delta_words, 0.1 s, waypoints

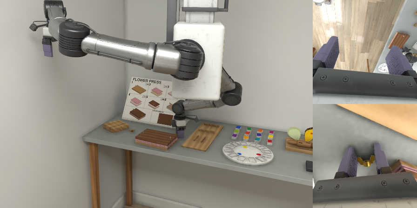R 151 761 1790, 5 100 1, 13 0 -99, 35. L -421 213 1388, -3 100 7, 40 -5 92, 94. Base. Camera 774, 0 30 95, 100 -1 0

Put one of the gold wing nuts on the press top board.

R left 1 up 3 tipaway 1 tipright 7 close 2 L right 0 B499500500
